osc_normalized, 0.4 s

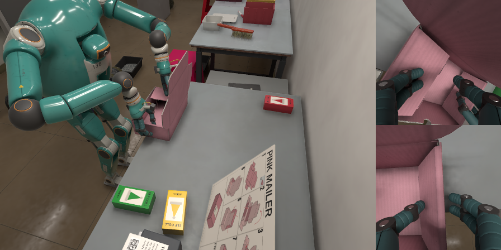R 465 -233 46, 28 3 -96, -3 -100 -4, 40, tips 0 -31 145, 12 26 147, -12 26 147. L 495 -60 103, 25 -32 -91, 47 -78 40, 50, tips 0 34 146, 12 -33 146, -12 -33 146. Base. Camera 823 -827 726, -22 68 -70, 96 28 -3

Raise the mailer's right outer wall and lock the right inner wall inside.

[0.007, 0.015, -0.053, -0.175, 0.018, -0.045, 0.47, 0.000, -0.009, 0.004, 0.000, -0.036, 0.000, 0.000, -0.037, 0.000, 0.000, 0.000, 0.000, 0.000, 0.000, 0.000, -0.11, 0.000, 0.000, 0.000, 0.000, 0.000, 0.000, 0.000, 0.000, 0.000, 0.000, 0.000, 0.000]
